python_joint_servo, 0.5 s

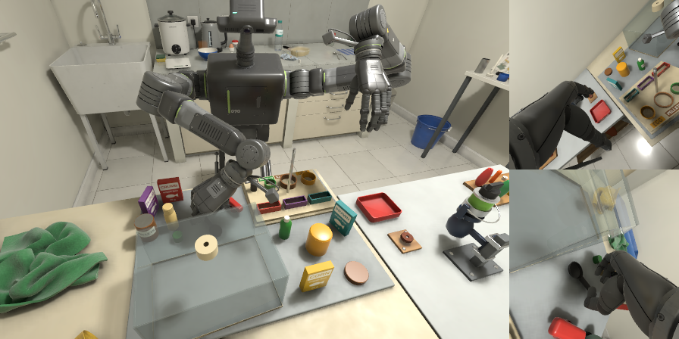R joints 122 7 -116 71 -97 105 -81, 601 -132 38, -26 -27 -93, 64 -76 4, 14, tips 17 27 106, 17 67 108, 6 43 75, -10 40 66, -22 39 60. L joints 138 63 -80 113 92 -97 50, 465 275 256, 0 0 -100, -100 0 0, 96, tips 15 12 123, 21 -106 124, 4 -106 125, -13 -107 122, -28 -104 102. Torso joints 135. Base. Camera 1028 -55 550, -77 8 -64, 9 100 2
right.servo_j([2.128, 0.119, -2.025, 1.232, -1.699, 1.832, -1.413])
right.gripper.move(0.014)
right.move_thumb(0.017, 0.027, 0.106)
right.move_index(0.017, 0.067, 0.108)
right.move_middle(0.006, 0.043, 0.075)
right.move_ring(-0.010, 0.040, 0.066)
right.move_little(-0.022, 0.039, 0.060)
left.servo_j([2.406, 1.093, -1.394, 1.965, 1.599, -1.701, 0.872])
left.gripper.move(0.096)
left.move_thumb(0.015, 0.012, 0.123)
left.move_index(0.021, -0.106, 0.124)
left.move_middle(0.004, -0.106, 0.125)
left.move_ring(-0.013, -0.107, 0.122)
left.move_little(-0.028, -0.104, 0.102)
torso.move(0.135)
base.move(0.000, 0.000, 0.000)

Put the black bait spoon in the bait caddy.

right.servo_j([2.092, 0.122, -2.036, 1.236, -1.712, 1.804, -1.392])
right.gripper.move(0.013)
right.move_thumb(0.017, 0.028, 0.106)
right.move_index(0.017, 0.066, 0.107)
right.move_middle(0.006, 0.044, 0.074)
right.move_little(-0.021, 0.039, 0.060)
